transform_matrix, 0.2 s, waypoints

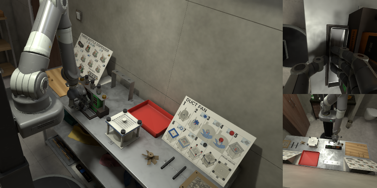R 387 195 30, 19 1 -98, 98 4 19, 5, tips 0 -16 175, 30 13 178, 0 13 178, -30 13 178. Base. Camera -170 -834 978, 60 55 -57, 73 -67 13
matrix: -0.037 0.982 0.187 0.387 0.999 0.037 0.007 0.195 0.000 0.187 -0.982 0.030; gripper: 0.005; thumb: 0.000 -0.016 0.175; index: 0.030 0.013 0.178; middle: 0.000 0.013 0.178; ring: -0.030 0.013 0.178
base: 0.000 0.000 0.000

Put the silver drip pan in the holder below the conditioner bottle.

matrix: -0.037 0.982 0.187 0.387 0.999 0.036 0.007 0.195 0.000 0.187 -0.982 0.030; gripper: 0.011; thumb: 0.000 -0.018 0.175; index: 0.030 0.016 0.178; middle: 0.000 0.016 0.178; ring: -0.030 0.016 0.178
base: 0.000 0.000 -0.001
